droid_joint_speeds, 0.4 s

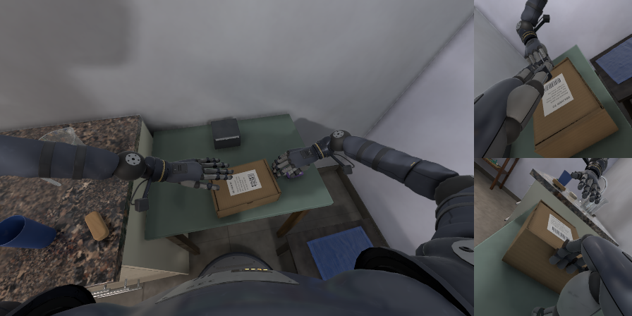R joints 40 55 -66 79 -46 68 74, 434 -225 57, -6 41 -91, -14 90 41, 65, tips 15 7 124, 21 87 125, 5 88 125, -12 87 122, -28 89 109. L joints 97 48 -136 120 -27 6 98, 377 74 134, -1 -26 -96, -15 95 -26, 29, tips 56 -104 74, 27 -144 96, 5 -151 105, -18 -145 97, -40 -123 85. Torso joints 770. Base. Head -6 56. Camera 121 -8 670, 56 -6 -83, -11 -99 0

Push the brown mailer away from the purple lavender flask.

[0.01, 0.00, -0.01, 0.09, -0.02, -0.06, 0.07, 0.33, 0.000, 0.000, 0.000, 0.000, 0.000, 0.000, -0.003, -0.003, 0.000, 0.000, 0.000, 0.000, 0.000, 0.000, 0.000, 0.00, 0.00, 0.00, 0.00, 0.00, 0.00, 0.00, 0.70, 0.000, 0.000, 0.000, 0.000, 0.000, 0.000, 0.000, 0.000, 0.000, 0.000, 0.000, 0.000, 0.000, 0.000, 0.000, 0.000, 0.000, 0.000, 0.000, 0.00, 0.00]
